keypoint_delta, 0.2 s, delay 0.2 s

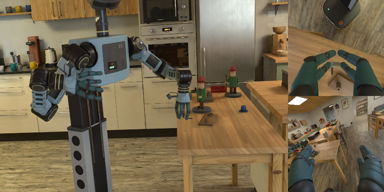R -189 241 1275, 97 19 18, 10 33 -94, 112, tips 19 -66 131, 19 66 131, -19 66 131, -19 -66 131. L 171 531 1756, -9 100 -2, -24 0 97, 3, tips 19 11 128, 19 -8 127, -19 -19 131, -19 19 131. Base. Camera 599, -1 22 97, 100 7 0

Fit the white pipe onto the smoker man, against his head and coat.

R500500500500500500500500500 L500500500501500495499500504t500500500i500500500m500513495r500486496 B490512499
